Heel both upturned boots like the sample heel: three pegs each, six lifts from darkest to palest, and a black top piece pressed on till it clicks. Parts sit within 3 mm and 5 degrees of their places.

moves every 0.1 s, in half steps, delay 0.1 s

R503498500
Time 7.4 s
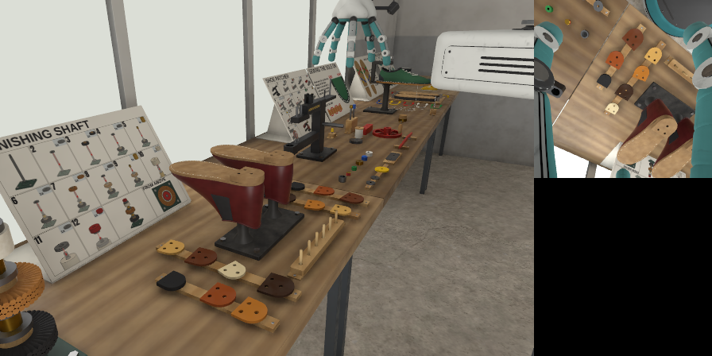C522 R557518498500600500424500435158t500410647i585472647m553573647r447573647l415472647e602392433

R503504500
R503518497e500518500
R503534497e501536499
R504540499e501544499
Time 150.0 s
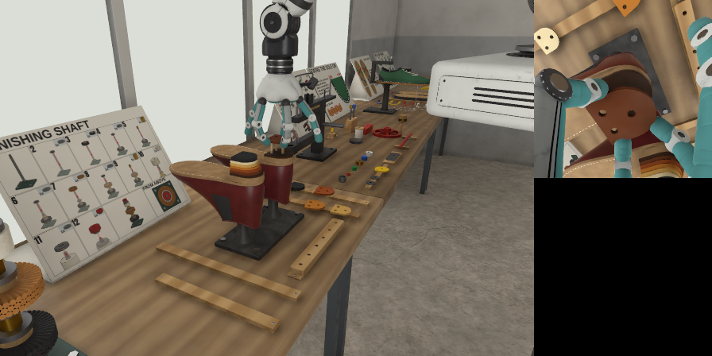C522 R510560464499600501465501406054t500464646i589471645m521528646r481527646l410471645e568418433

R503520500
R503528500
R503524500
R503516500
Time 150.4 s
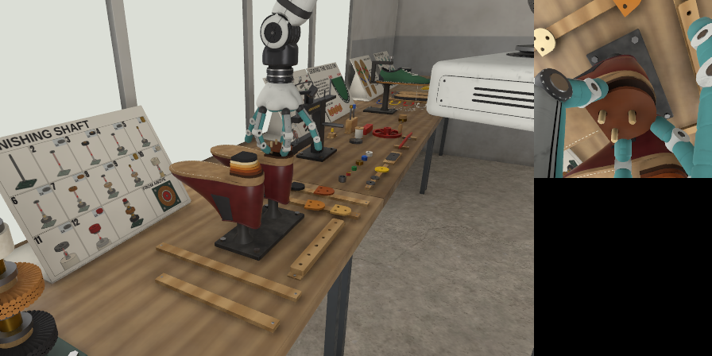C522 R510566464499600501466501406054t500464646i589471645m522528647r481527646l410471645e566421435

hold
R506506500
Rm498491497r499497500
hold
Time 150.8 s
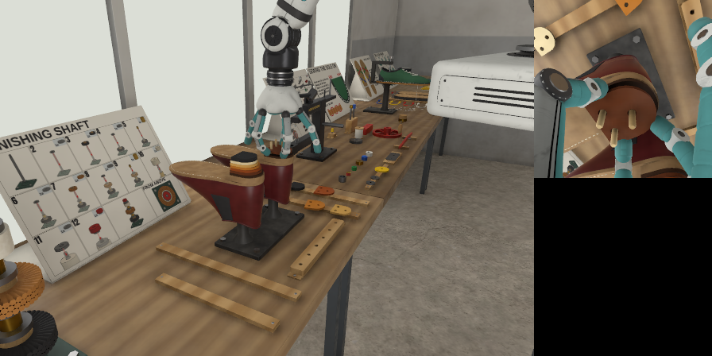C522 R510566464498600501466500406054t500464646i589471645m522528647r481527645l410471645e565422435

hold
R504504499t500508498m498494498r499497500
R504502499t500503499m499498499r500499500
Rt500501500m500501500r500500501
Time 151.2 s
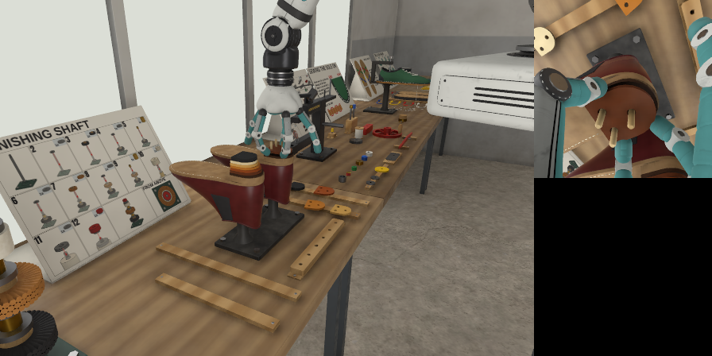C522 R510566464498600501466500406055t500462647i589471645m522527646r481527645l410471645e565422435

Rt500500499m501501500r500501500
Rm501501500r499501500
R504498499t500500499m501501500
R504474499t500498500i502499499m502503500r498502500l498499499
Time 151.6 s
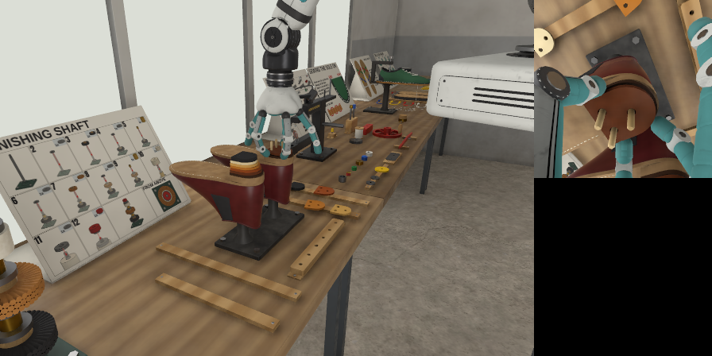C522 R510567464499600501465501406058t500461646i589471645m523529647r480529646l410471645e565422435

R507452502499500499500t500494500i509497495m504506500r495505500l491497495
R523444522i513496492r495506501l487496492
R541450546499498499500t500498500i513496492m501504500r496504501l484495489
R557472567499494499500i514495490l488496491
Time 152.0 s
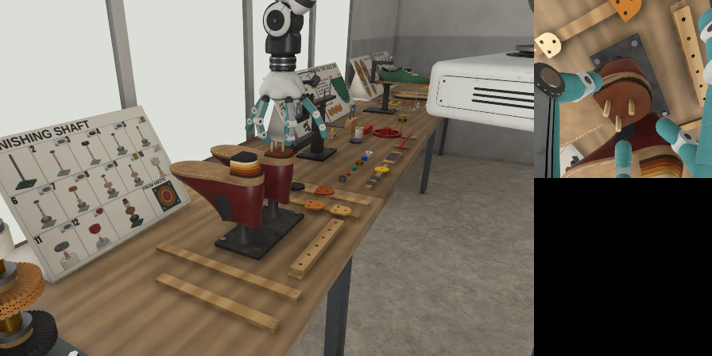C522 R513558467499600501466500406070t500456646i598468640m526534647r476534646l401468640e569418434

R568492579500494500500i511496492l490497492
R575502583500494500500i508497494l494498495
R575502583500494500500
R575504583501494499500l498499498
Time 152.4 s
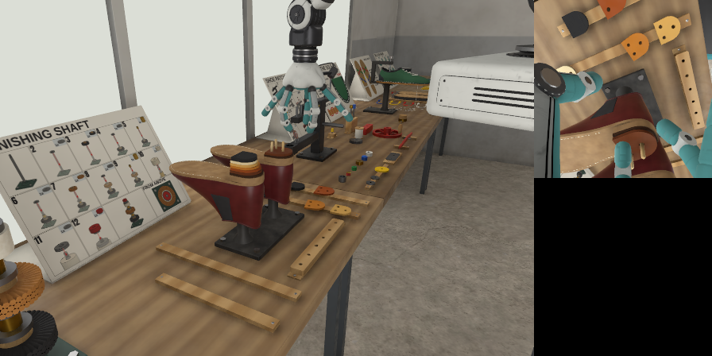C522 R528556484499600499470499405071t500457646i612463630m526535647r475535647l389464631e577415441

R572510580501494499500
R564534571501494499500
R552564558501494499500
R529588533
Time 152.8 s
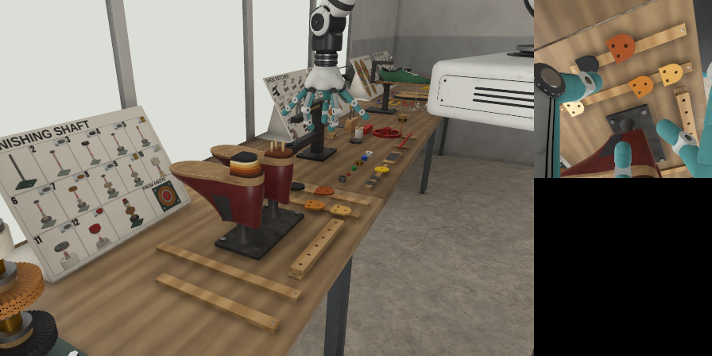C522 R542562500500600499475499403071t500457646i612463629m526535647r475535647l387463629e583418450

R511602512
R503608500
R503608497
R503606497
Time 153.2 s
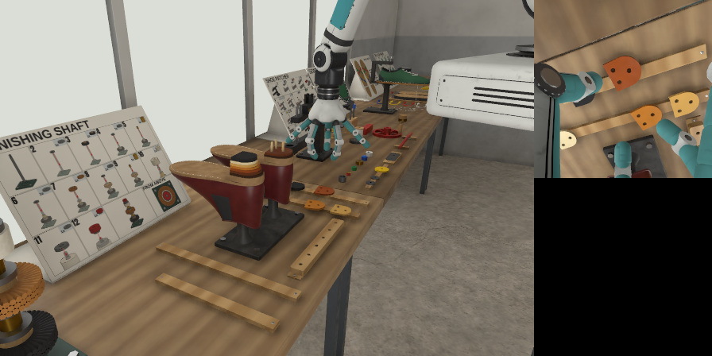C522 R545584504501600499476500403071t500457646i612463630m526535647r475535647l387463629e577431462

R501600499
R501578499
R501552499
R501524499
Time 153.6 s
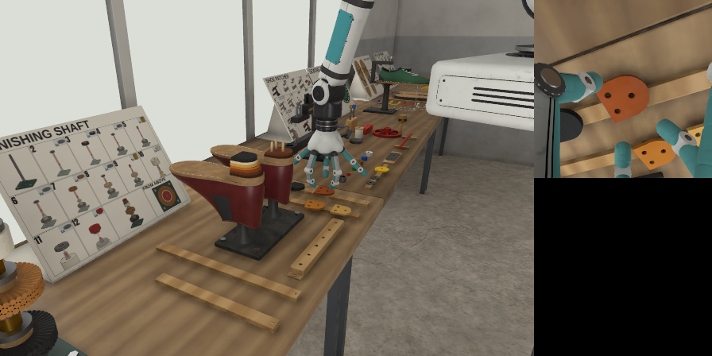C522 R545604503501600500476500403071t500457646i612463630m526535647r475535647l387463629e571447470

hold
hold
R503516500t500501500m499498500r501499500
R501532499t500505500m497496500r503496500
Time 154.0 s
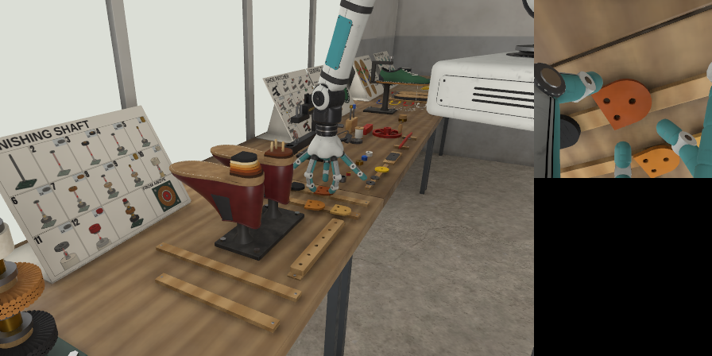C522 R544606503500600500476500403071t500457646i612463630m526535647r475535647l387463629e570450470

R501524499t500508500m495493500r505493500
Rt500510500m494492500r506492500
R503498500501500501500t500511500m493490500r507491500
Rt500503500m493488499r501498500
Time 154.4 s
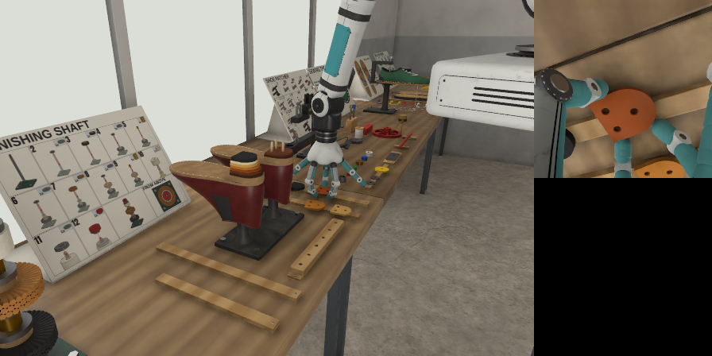C522 R544610503500600500475500403057t500465647i612463630m521532647r479529647l387463629e569454472

Rt500498499m493487499r499500499
R501498504t500505498m499495498r503495498
R501480504t500510497i498501501m499493497r505493498l503501503
R503456503t500514496i495502505m498490495r506491497l506502505
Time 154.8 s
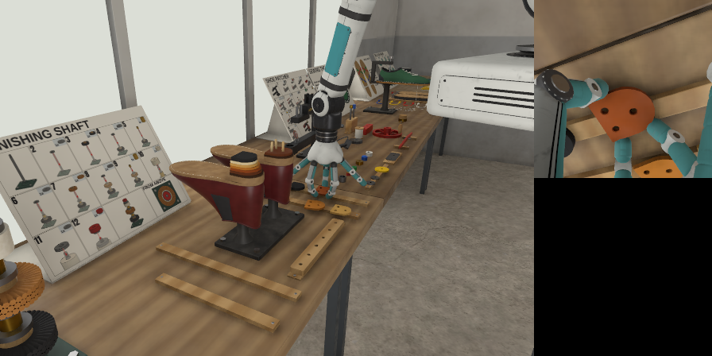C522 R544610503500600500475500403054t500465647i612463630m518530648r480529647l387463629e569454471

R503426500500502500500i494502505l506502505
R501404499500504500500t500512496i494502505r504491497l506502505
R501392499i494502505m496491497r504490497l506502505
R504392499500502500500i494502505l506502505
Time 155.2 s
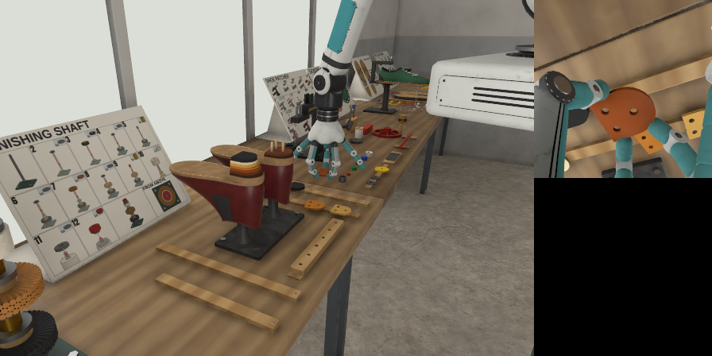C522 R544593503500600501474501404053t500466647i605466635m519529647r481529647l394466635e573442467

R503392500499504501500i494502504l506502504
R501392499l506502504
R496394493499504499500i497501502r503490497l505502503
R485402481499504499500i495502503l506502503
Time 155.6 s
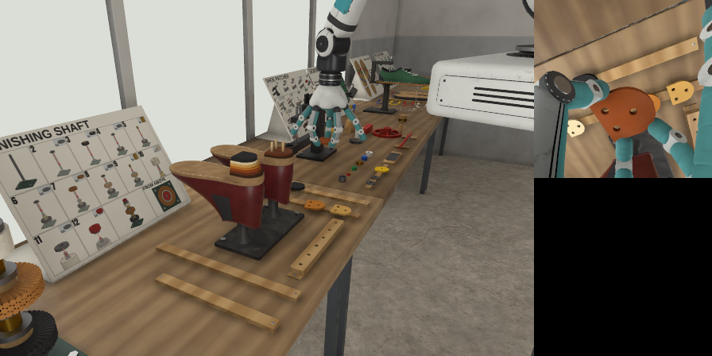C522 R544569503499600501472500404053t500466647i599468640m519529647r481528647l402468641e580425458

R465424459499504499500
R448452436i497501502l505501502
R436480426500502500500i497501501l505501502
R432500421499504501500
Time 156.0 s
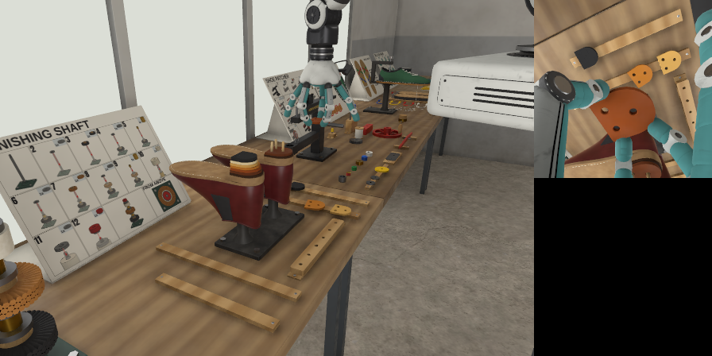C522 R535555493500600500469500405053t500466647i595469643m519529647r481528647l408470644e582415446

R432508419499504501500
R432508419i497501501m497491497
R435506422499502501500
R440506427499504501500
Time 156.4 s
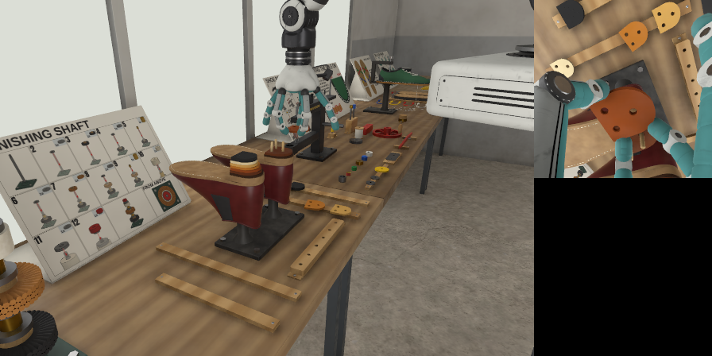C522 R519557475500600501467501406053t500466647i591471644m519529647r481528647l411471645e575416439

R455504444
R468502462
R485500481
hold
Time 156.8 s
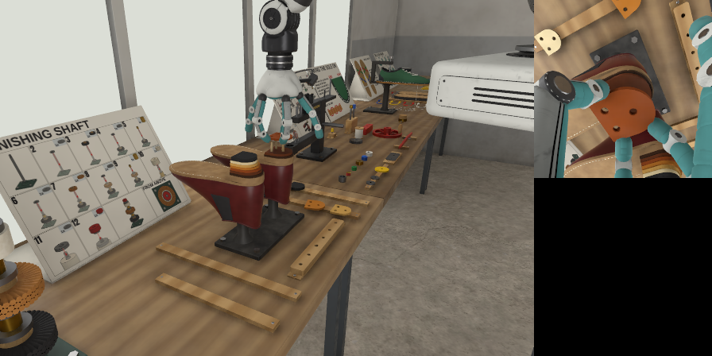C522 R510558464500600500465500406053t500466647i590471645m519529647r481528647l411471645e569418433

hold
hold
R503504500503492503500r502490497
R504508499504484504500
